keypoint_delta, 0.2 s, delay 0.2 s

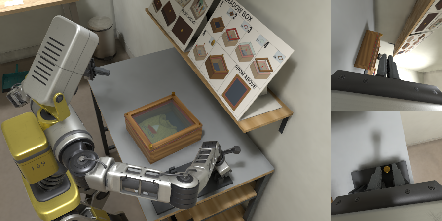R 248 1110 729, 38 91 17, 41 0 -91, 27. L -287 980 1208, 96 4 -28, 3 -100 -1, 4. Base. Camera 1945, 0 72 70, 100 0 0

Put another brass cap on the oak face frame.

R502504501500500500500500500 L500500500500496500500505500 B500500500
